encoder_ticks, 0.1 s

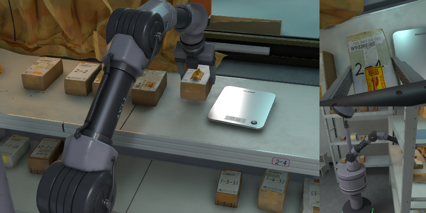R joints 8 44 67 -8 50 -24, 715 -83 85, 45 -1 -89, -1 -100 0, 83. Torso joints 28. Camera -587 -349 765, 83 25 -51, 28 -96 -2
2142,2543,2808,1955,2617,1779,83,28

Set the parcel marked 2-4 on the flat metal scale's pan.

2183,2552,2791,1962,2628,1753,73,28
